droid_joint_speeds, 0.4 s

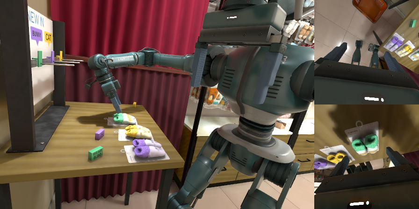R joints 92 73 -101 88 -71 102 39, 361 -424 76, -43 20 -88, -41 -91 0, 110. L joints 116 28 -90 98 114 -98 72, 417 81 274, 0 0 -100, 0 -100 0, 110. Torso joints 334. Base. Camera 688 231 304, -62 -74 -26, -78 61 14

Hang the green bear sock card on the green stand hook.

[-0.24, 0.04, -0.07, 0.13, -0.08, -0.32, 0.00, 0.00, 0.00, 0.00, 0.00, 0.00, 0.00, 0.00, 0.00, 0.00, 0.000, 0.000, 0.000, 0.000]
